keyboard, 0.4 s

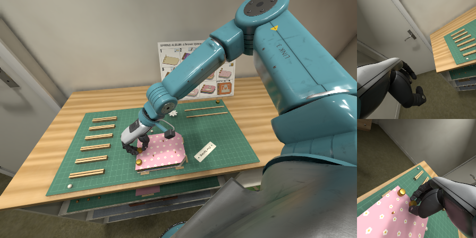R -142 412 234, 0 100 0, -96 0 -27, 11, tips 14 33 124, 24 59 126, 6 60 125. L -492 163 -119, 0 100 0, 60 0 -80, 13, tips 17 -27 107, 17 -67 108, 6 -44 74. Base. Head -37 47. Camera 470, 0 73 68, 100 0 0

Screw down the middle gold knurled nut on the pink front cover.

R> e32 x11 thumb 1 2 -1 index 0 -1 -1 middle 0 -1 -1 L> x1
